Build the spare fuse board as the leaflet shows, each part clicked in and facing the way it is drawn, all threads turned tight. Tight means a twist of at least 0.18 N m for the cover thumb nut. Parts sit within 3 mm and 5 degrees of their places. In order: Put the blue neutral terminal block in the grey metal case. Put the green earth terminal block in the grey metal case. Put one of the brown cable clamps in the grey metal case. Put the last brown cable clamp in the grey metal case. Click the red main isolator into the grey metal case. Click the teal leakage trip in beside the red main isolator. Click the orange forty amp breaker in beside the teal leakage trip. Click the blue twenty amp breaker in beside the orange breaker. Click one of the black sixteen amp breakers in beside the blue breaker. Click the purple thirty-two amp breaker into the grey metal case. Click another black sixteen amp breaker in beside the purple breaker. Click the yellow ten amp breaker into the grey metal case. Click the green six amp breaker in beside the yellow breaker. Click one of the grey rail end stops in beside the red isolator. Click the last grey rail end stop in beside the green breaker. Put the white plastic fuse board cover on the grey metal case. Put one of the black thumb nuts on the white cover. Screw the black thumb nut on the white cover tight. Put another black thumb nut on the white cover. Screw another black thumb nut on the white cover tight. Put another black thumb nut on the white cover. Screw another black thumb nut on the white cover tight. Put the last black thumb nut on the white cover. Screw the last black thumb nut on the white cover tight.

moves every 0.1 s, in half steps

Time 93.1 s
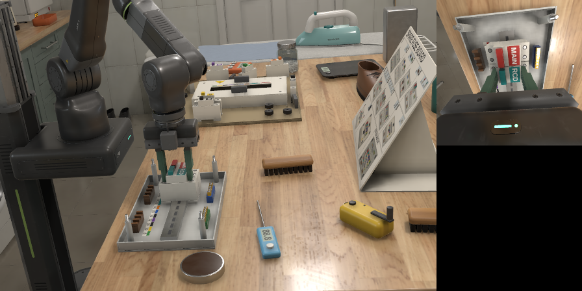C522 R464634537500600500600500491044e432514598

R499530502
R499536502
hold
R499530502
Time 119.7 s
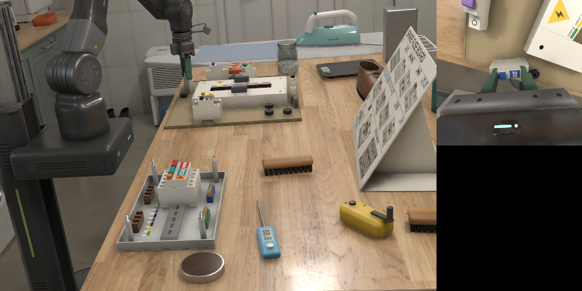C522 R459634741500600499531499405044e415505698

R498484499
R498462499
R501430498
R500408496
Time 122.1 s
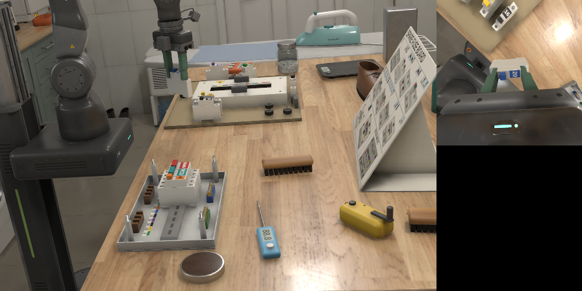C522 R461606637500600501576500436044e389490650

R503500386498482499500
R501500385497482501500
R502498383497482501500
R502498383497482501500
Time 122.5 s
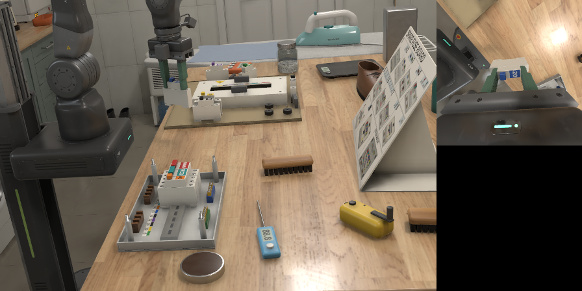C522 R461605613500600500584500446044e395490647

R502500383499482502500
R502500383500484500500
R504500384498484499500
R501500385497482501500
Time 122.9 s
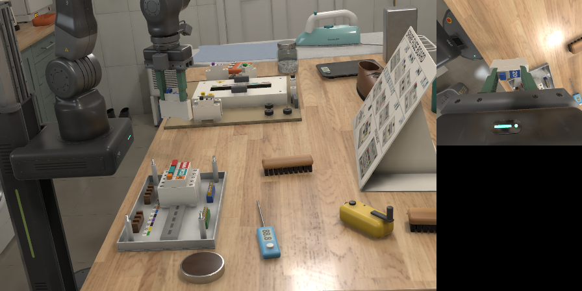C522 R462605588500600501591500457044e405492640

R501500385497482501500
R502500383498482499500
R502500383498482499500
R501502385499482502500
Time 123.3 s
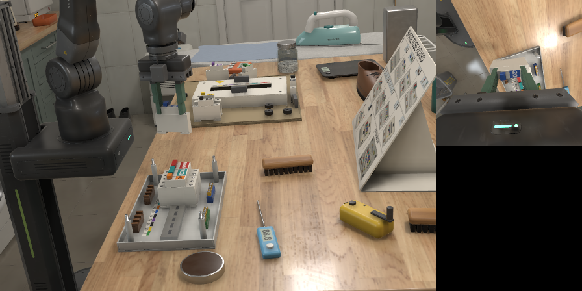C522 R462606563500600500595500470044e414495627

R503504386499484502500
R502506388498484499500
R499508388498482499500
R501510390498482499500
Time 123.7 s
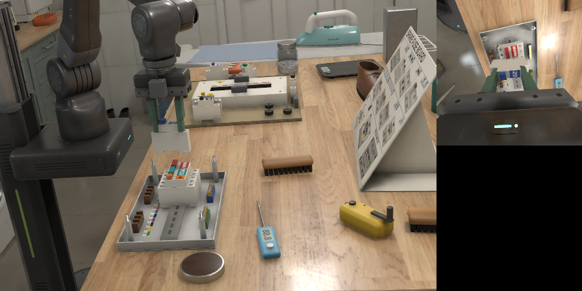C522 R463607539500600501599500483044e421503611

R501518397498484499500
R500528413498486499500
R499544445
R499558478
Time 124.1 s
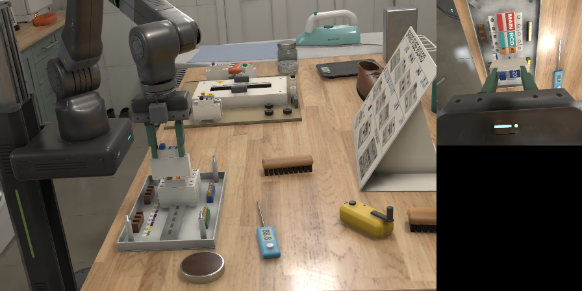C522 R463616522500600500600500491044e427512597

R499564497
R499564502
R498556503500498500500
R498540503
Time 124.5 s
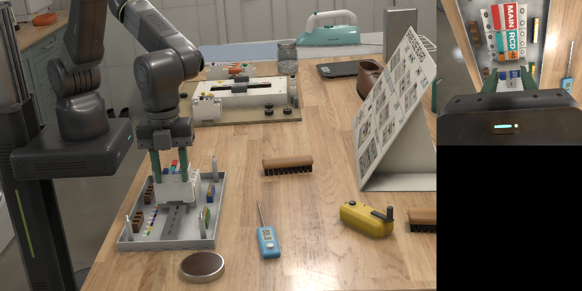C522 R463629522500600500600500491044e430517592

R498518503
R498504503
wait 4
R498496503
R497496505
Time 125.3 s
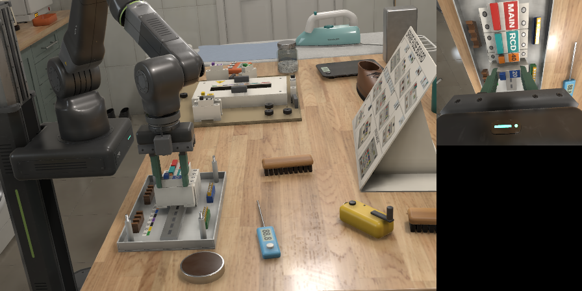C522 R463630523500600500600500492044e431518591

hold
hold
hold
R502502508
R502508515
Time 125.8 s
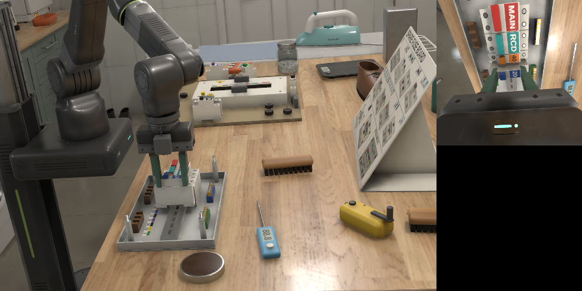C522 R463631523500600500600500492044e431518592

R501512513
R500514507
R500518504
R498520503
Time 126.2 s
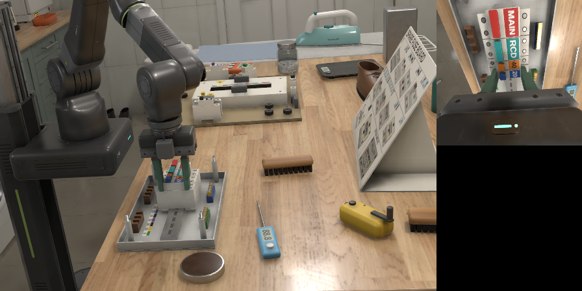C522 R463634525500600500600500492044e432518591

R498524503
R499532502
R499534502
R499532502
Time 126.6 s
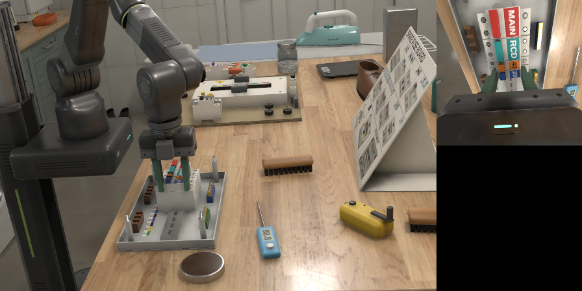C522 R463634525500600500600500492044e432519591

R500520504
R500506504
R498498503
R498492503
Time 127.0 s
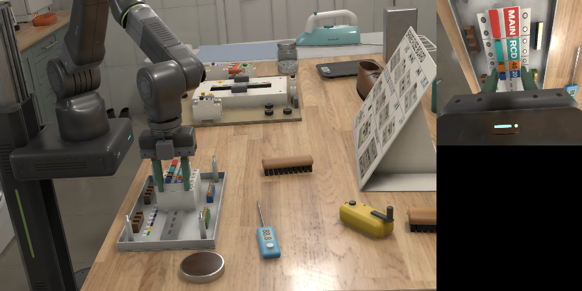C522 R463634525500600500600500492044e432518591

R499490502
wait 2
R499490502500502500510
R499490502500502500507
hold
